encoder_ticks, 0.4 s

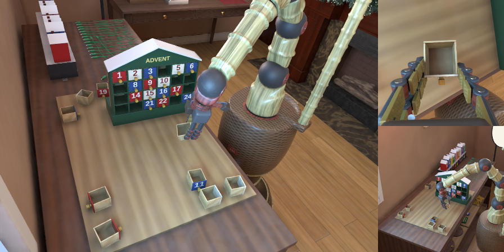R joints -6 0 35 91 -20 66 52, 507 -36 115, -16 -32 -93, -56 -75 36, 49. Torso joints 134. Camera 1095 444 778, -58 -48 -65, -70 70 11
1982,2050,2444,3089,1826,2803,2640,49,134

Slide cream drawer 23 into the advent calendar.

1989,1973,2505,3154,1710,2776,3122,43,134
